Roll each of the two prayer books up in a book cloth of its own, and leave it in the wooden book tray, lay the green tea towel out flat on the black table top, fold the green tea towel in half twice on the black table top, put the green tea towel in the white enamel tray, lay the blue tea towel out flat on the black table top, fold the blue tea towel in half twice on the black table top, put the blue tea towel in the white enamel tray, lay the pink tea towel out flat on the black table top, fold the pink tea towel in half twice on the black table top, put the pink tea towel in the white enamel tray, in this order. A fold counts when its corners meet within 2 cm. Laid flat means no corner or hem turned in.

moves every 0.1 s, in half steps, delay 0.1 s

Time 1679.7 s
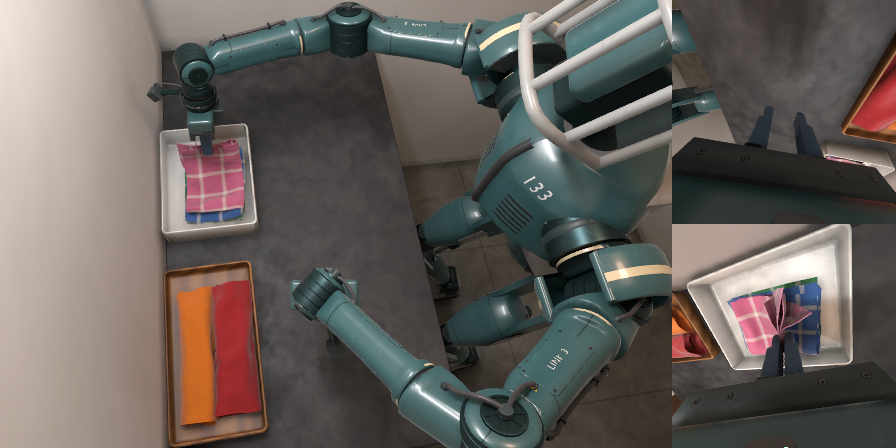C565 R446738400498598480489520597004e517685435 L512733319514595528401514501030e552649254

R503476475510502499500
R503476475510500499500
R503476475510500499500
R502476473510502501500
R502476473510502501500
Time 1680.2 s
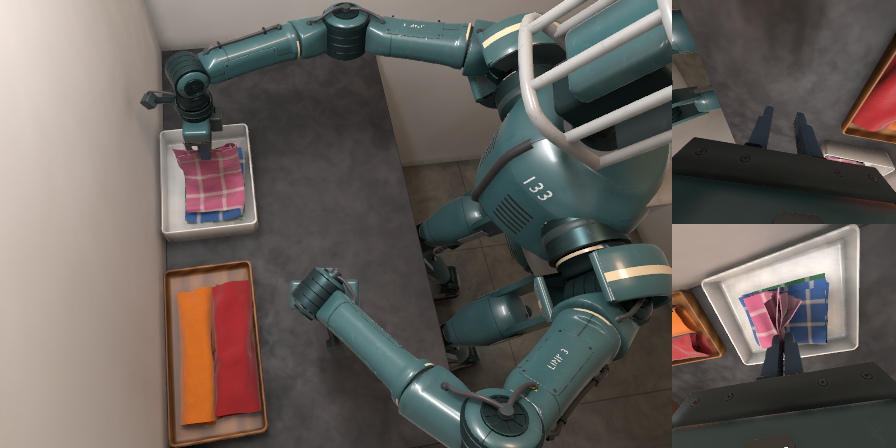C565 R447732393499599489490510599004e515681429 L512733319514595528401514501030e553649254

R502476473508500499500
R500476474508502499500
R502476473510502499500
R502478473508502499500
R503478475506500499500
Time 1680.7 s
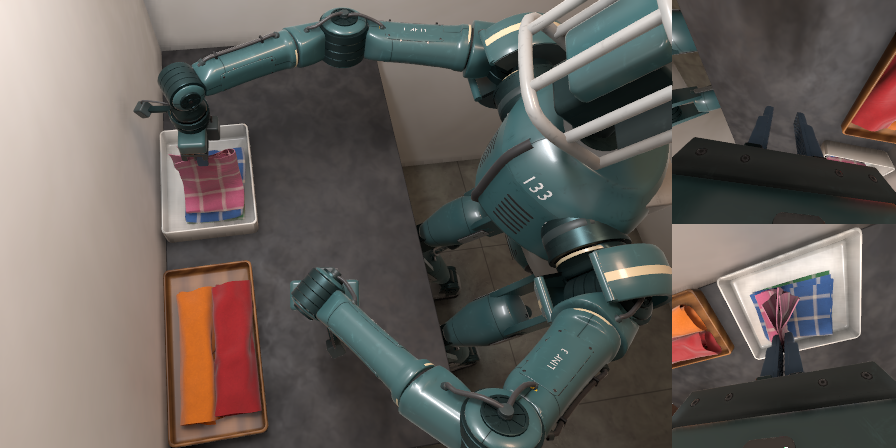C565 R448725385500600498492502600004e514677420 L512733319514595528401514501030e553649254

R503480477506500499500
R503480475506502499500
R503478475506502499500
R503480475506502497500
R503480475506500497500
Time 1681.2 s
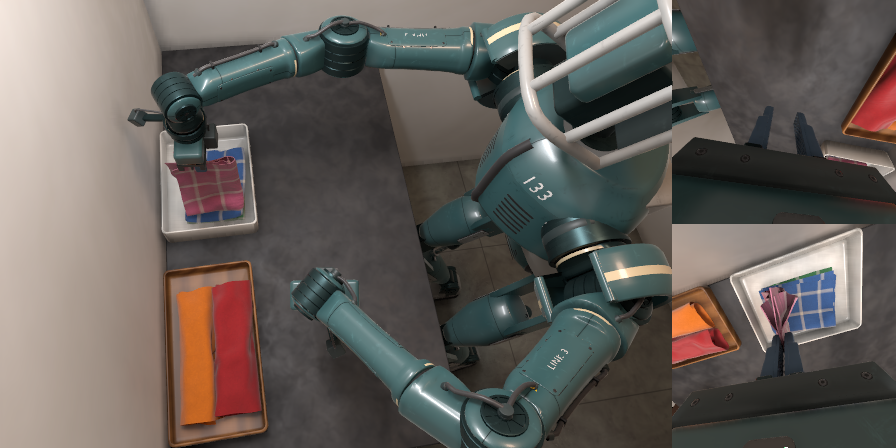C565 R449719378501600503493497600004e514673410 L512733319514595528401514501030e553649254

R503480477506500499500
R503482479
R504484483502502500500
R502488486502502500500
R501492490504500499500
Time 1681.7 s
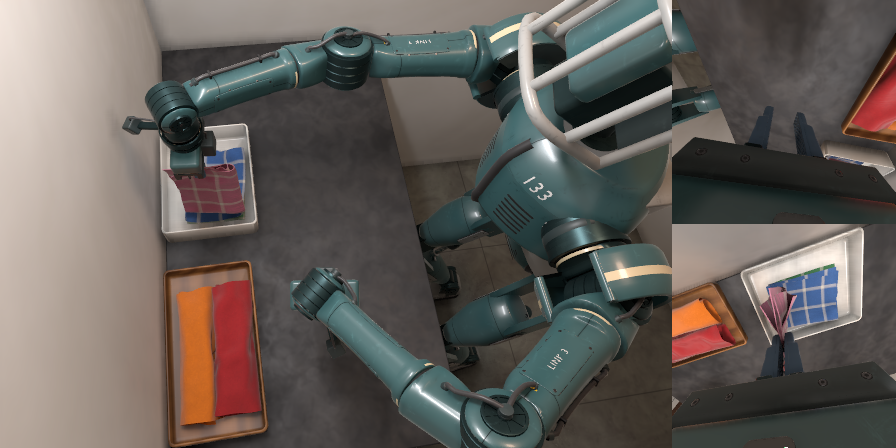C565 R449715373502600506494494600004e515670402 L512733319514595528401514501030e553649254

R501496494
hold
hold
hold
hold
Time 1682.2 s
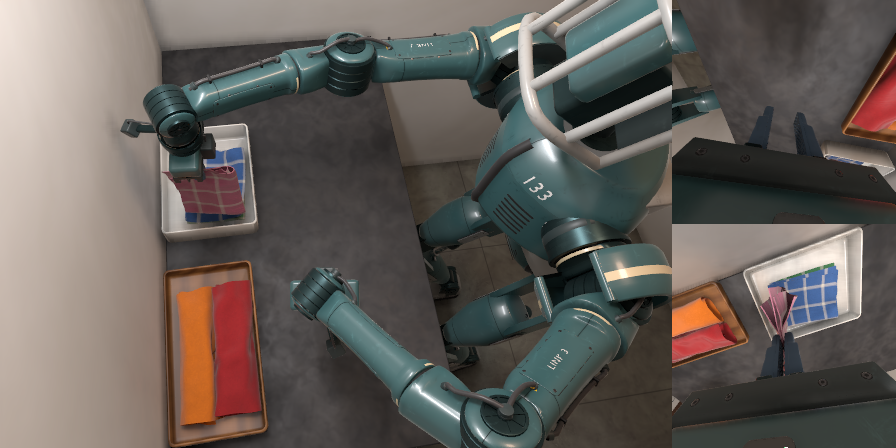C565 R450714372502600508493492599004e515669400 L512733319514595528401514501030e553649254

hold
hold
hold
hold
hold
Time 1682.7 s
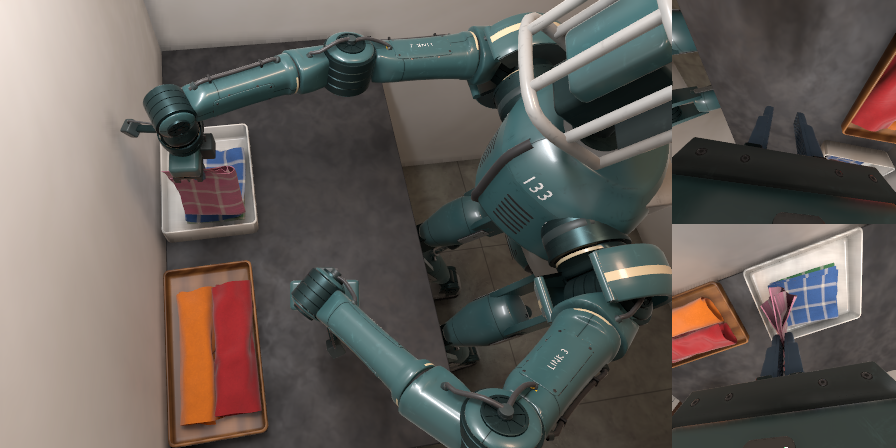C565 R450714372502600508493492599004e515669400 L512733319514595528401514501030e553649254

hold
hold
hold
hold
hold
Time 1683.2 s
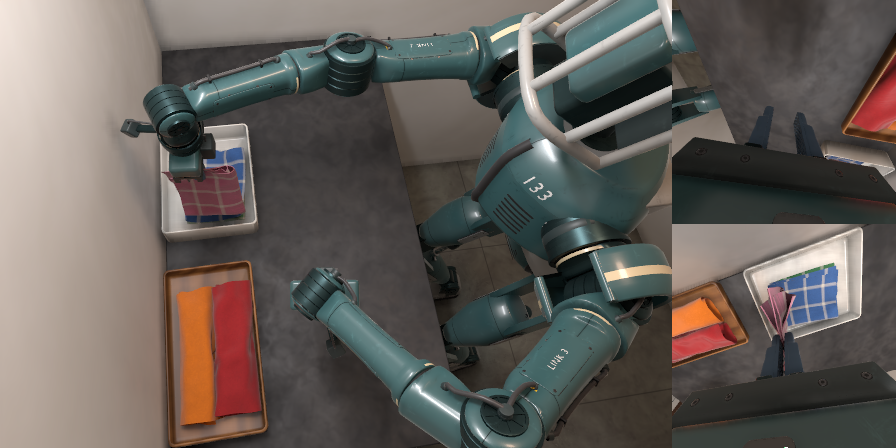C565 R450714372502600508493492599004e515669400 L512733319514595528401514501030e553649254

hold
hold
hold
hold
R500504502498500498500
R498508502496500499500
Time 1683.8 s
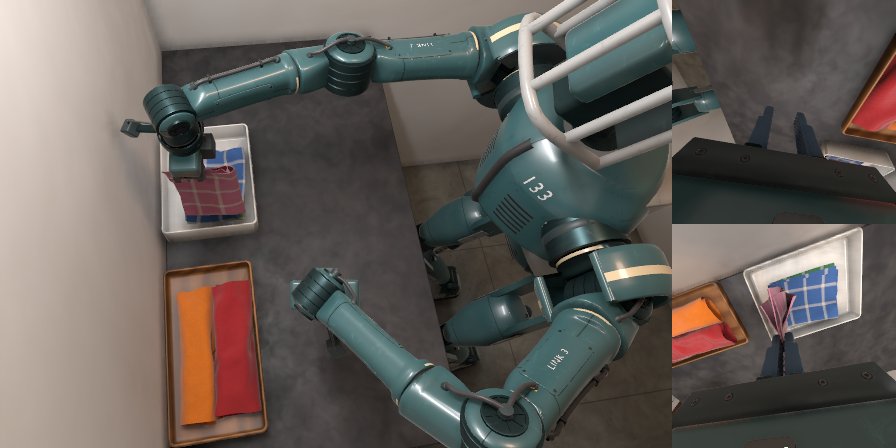C565 R450714372502600508493493600004e515669400 L512733319514595528401514501030e553649254

R497514505496498499500
R499516504494496499500
R499516506
R497516508494498501500
R497516508494498499500
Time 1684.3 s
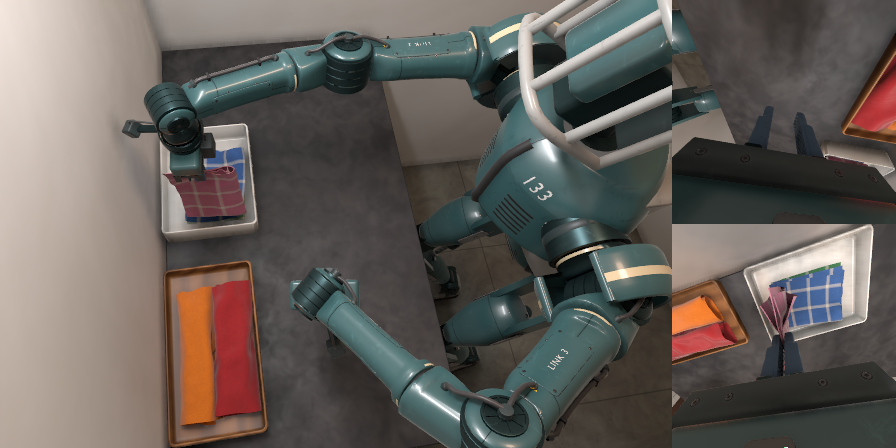C565 R449719374503600502491498600004e515672404 L512733319514595528401514501030e553649254

R498516514496498499500
R498516516
R499516520498498500500
R497518523496498499500
R497520523
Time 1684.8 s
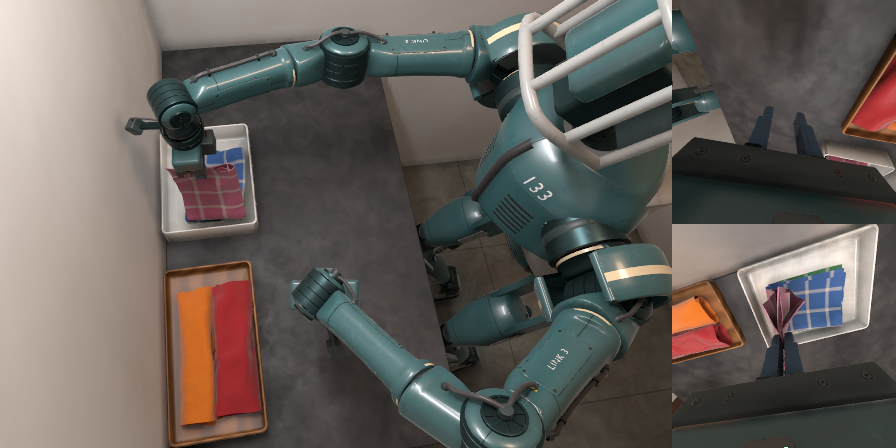C565 R448723379504600499489502599004e514675410 L512733319514595528401514501030e553649254

R497520523
R497520523500498500500
R497522523
R495524523500498500500e502504516
R495524523
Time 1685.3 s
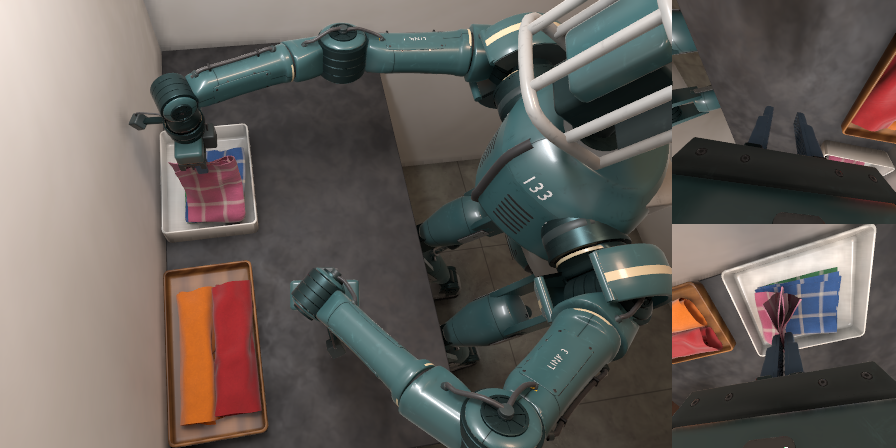C565 R447729384504600498488502599004e514678415 L512733319514595528401514501030e553649254

R495522523
R495522521
R495522523
R497522523
R497522521
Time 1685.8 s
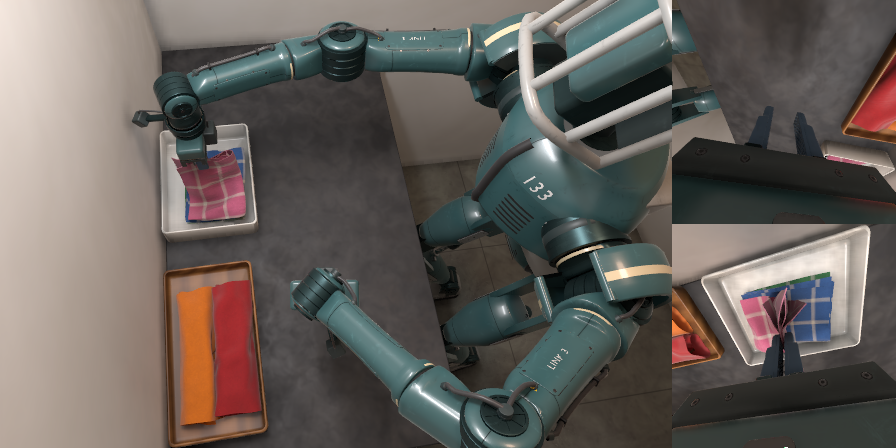C565 R446735391504600498488502599004e514681417 L512733319514595528401514501030e552649254

R496520519500498502500
R496520517
R496516515
R497512510
hold
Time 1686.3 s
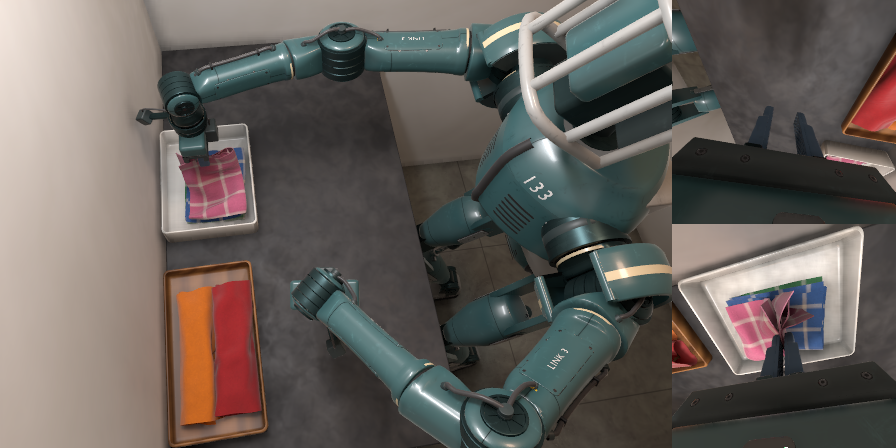C565 R445740395504600498487502599004e514683419 L512733319514595528401514501030e552649254

hold
hold
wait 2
R499504504500498498500
R497508508500496498500
R496512513498494498500
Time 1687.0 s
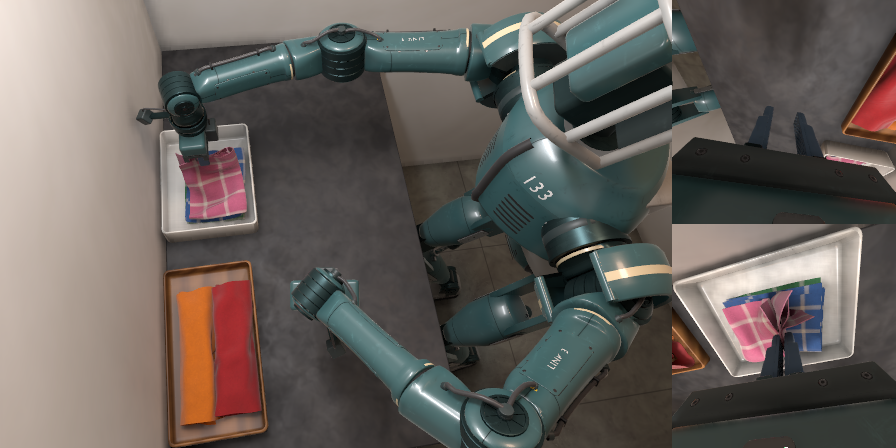C565 R445741396504600498486503599004e514683418 L512733319514595528401514501030e552649254

R494514515498494498500
R494514513498494498500
R496514513498492498500
R500514514495492497500
R504516516494494497500
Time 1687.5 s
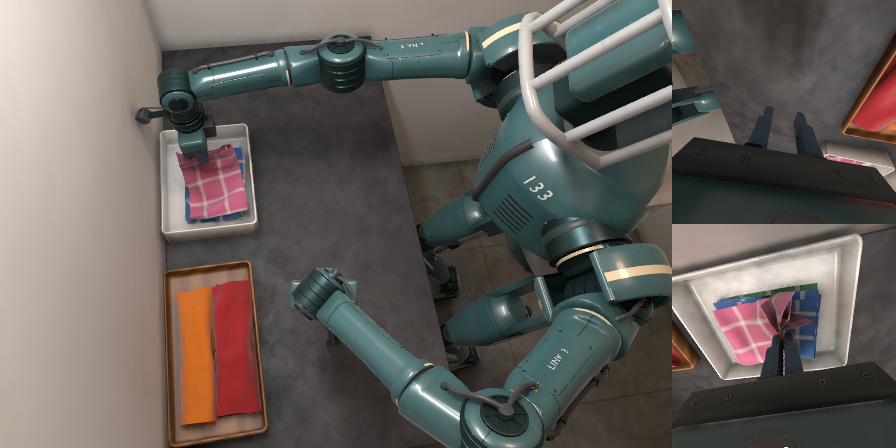C565 R444745399506600496480505598004e514684411 L512733319514595528401514501030e552649254

R506516513492496497500
R506516515492496497500
R506512513492496499500
R505510507494496499500
R503506506496498499500
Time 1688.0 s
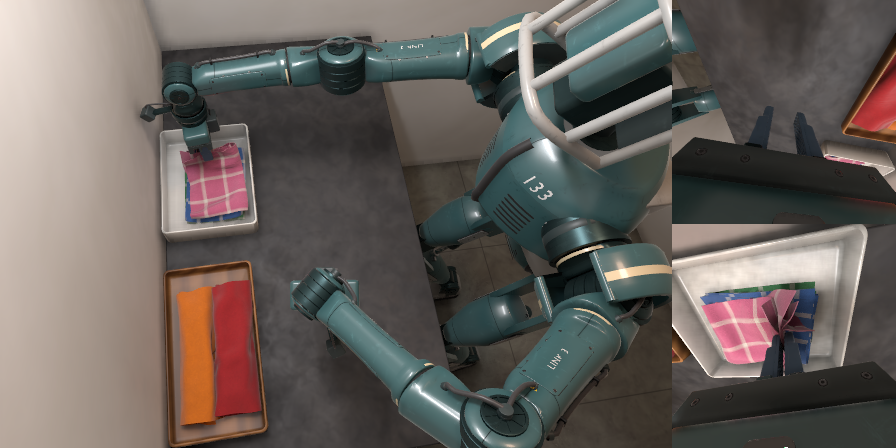C565 R445749403509599489476513596004e515686416 L512733319514595528401514501030e552649254

hold
hold
hold
hold
hold
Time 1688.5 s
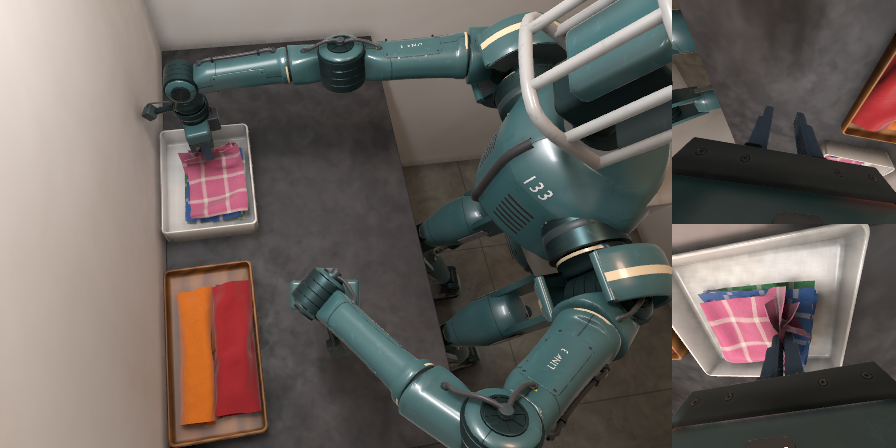C565 R445749403509599487476514596004e515686415 L512733319514595528401514501030e552649254

hold
R499494496498500500500
R499486494496500503500
R499478494495502505500
R501476494494502503500
R501474490494502503500
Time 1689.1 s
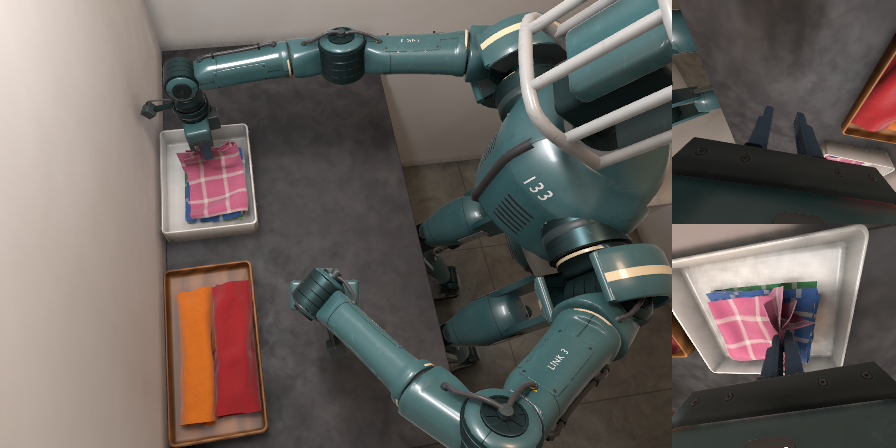C565 R445746402507599485476516596004e515686423 L512733319514595528401514501030e552649254

R501474490495502505500
R499476492493502505500
R499480492493502505500
R497484492495500505500
R493486493495498505500
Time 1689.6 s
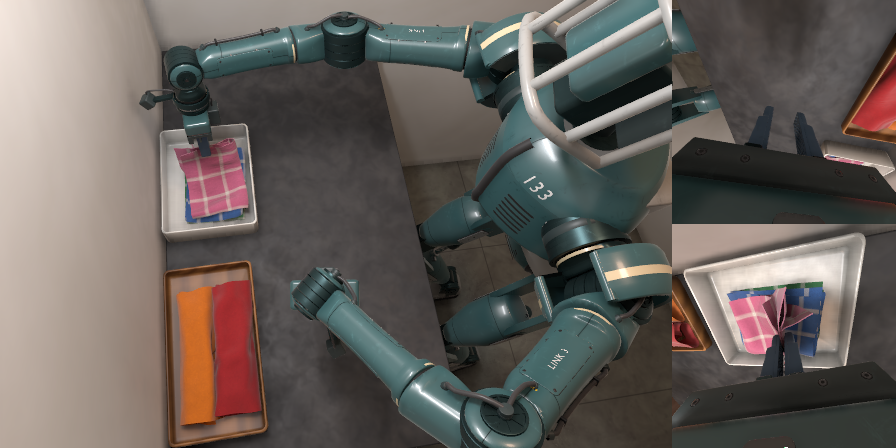C565 R445739400502598479477521595004e516685430 L512733319514595528401514501030e552649254

R491488493495498505500
R489490493495498505500
R487490494495496505500
R487490492495494507500
R487492494495494507500
